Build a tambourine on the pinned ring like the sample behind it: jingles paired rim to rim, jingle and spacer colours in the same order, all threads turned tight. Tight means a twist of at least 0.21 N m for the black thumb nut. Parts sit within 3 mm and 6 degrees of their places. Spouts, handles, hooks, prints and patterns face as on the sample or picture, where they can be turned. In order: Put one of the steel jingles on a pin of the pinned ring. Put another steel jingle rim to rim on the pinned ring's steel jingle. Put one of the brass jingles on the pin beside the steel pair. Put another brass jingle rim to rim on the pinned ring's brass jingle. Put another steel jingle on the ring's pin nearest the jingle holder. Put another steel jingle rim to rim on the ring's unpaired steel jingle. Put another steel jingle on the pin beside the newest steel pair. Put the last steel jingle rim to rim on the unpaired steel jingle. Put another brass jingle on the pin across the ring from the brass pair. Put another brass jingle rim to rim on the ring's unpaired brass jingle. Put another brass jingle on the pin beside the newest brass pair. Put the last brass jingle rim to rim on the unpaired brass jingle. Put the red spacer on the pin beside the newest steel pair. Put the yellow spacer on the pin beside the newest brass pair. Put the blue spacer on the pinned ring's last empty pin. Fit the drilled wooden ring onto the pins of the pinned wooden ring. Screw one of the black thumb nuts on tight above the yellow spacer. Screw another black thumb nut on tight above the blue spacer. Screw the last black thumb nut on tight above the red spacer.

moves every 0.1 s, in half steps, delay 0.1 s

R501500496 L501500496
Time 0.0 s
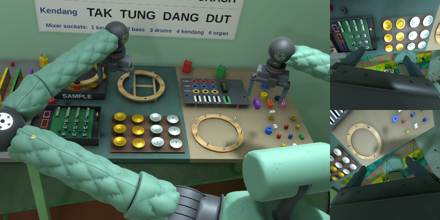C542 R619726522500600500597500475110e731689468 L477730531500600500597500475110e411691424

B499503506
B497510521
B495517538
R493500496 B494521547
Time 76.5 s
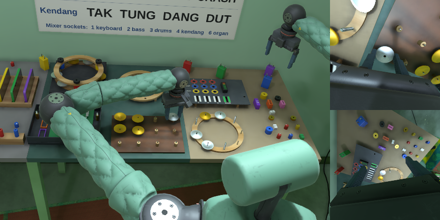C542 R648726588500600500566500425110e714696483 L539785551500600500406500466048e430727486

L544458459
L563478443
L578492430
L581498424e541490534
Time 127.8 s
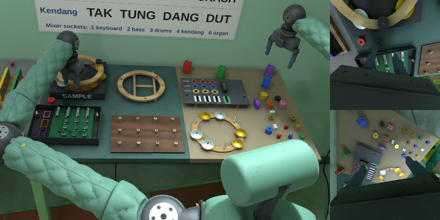C542 R648726588500600500566500425110e714696483 L424764567500600500594499465044e400725443

L401504512502488500500
L411518510501490502500
L439542508500494502500
L467566503
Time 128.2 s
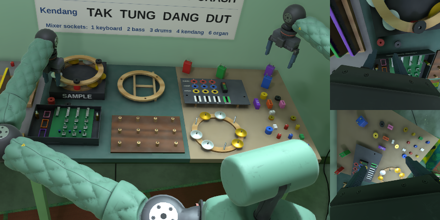C542 R648726588500600500566500425110e714696483 L404767570501600500596500473044e400725443

L488578499
L499576498
L502556499502498500500
L502536499e506502512
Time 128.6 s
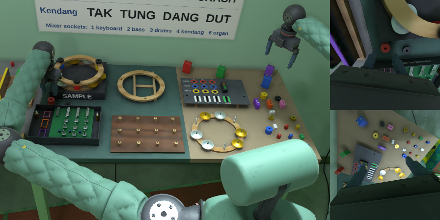C542 R647726588500600500566500425110e714696483 L401782570500600500596500473044e399729443

L502518499
L502506499
hold
hold
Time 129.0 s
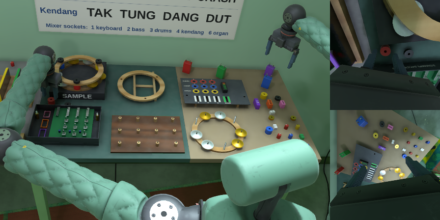C542 R648726588500600500566500425110e715696483 L401786570500600500597500474044e399730443

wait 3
L505498497
L507498497
hold
hold
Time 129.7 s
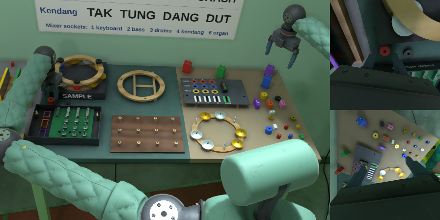C542 R648726588500600500566500425110e714696483 L401786570500600500597500474044e399730443

hold
L500506498
L499516498
L498528500
L498532500
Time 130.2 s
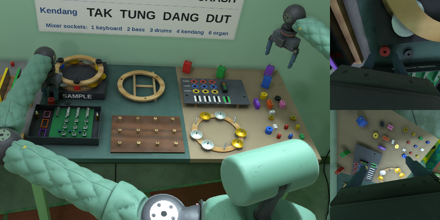C542 R648726588500600500566500425110e714696483 L401787570500600500597500474044e399730443

L500526500
L500518498
hold
hold
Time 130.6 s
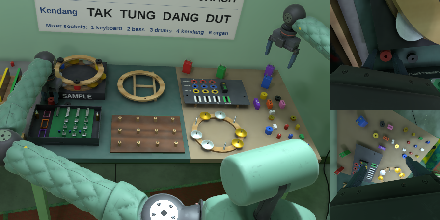C542 R647726588500600500566500425110e714696483 L401793571500600500597500474044e399732443

L503498497500500500480
hold
hold
hold
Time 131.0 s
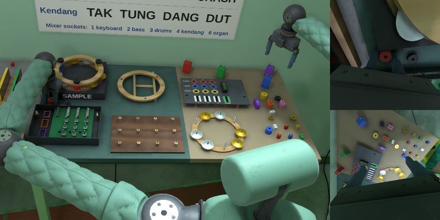C542 R648726588500600500566500425110e715696483 L401793570500600500597500474030e399732443

hold
L500498498500500500492
hold
hold
L502500499
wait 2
L500482498
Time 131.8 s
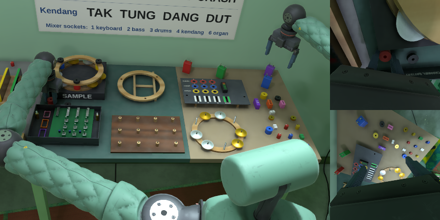C542 R648726588500600500566500425110e714696483 L401793570501600500597499474030e399732443

L500462498
L503430497
L503408497e507478512
L505394497e510470519
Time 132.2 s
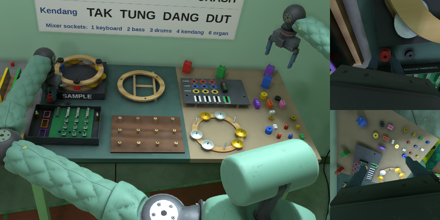C542 R647726588500600500566500425110e715696483 L401786570501600500597499474030e399730443

L509396496500502502500e510474517
L525416491500504502500e509478514
L545444484500508500500
L573470476500512500500
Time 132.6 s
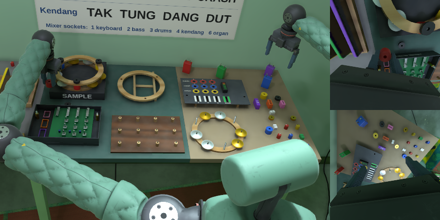C542 R648726588500600500566500425110e714696483 L403766570500600500596500473030e400725443

L595490471500516500500
L608498468500518500500
L610500468499518498500
L612500466499518498500e504496509
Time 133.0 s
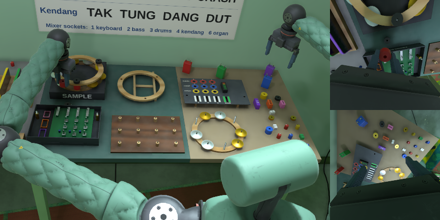C542 R648726588500600500566500425110e714696483 L421762565499600501593501463030e398726440

L610500466500520500500e506492512
L612500466500520500500e507492514
L612500466499518498500
L612500466499518498500
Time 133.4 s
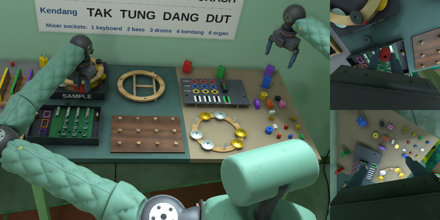C542 R648726588500600500566500425110e714696483 L443762558499600501587501450030e398725440

L610500466500518500500
L612500466500520500500
L612498466500520500500e520488539
L610500468500518498500e523482542
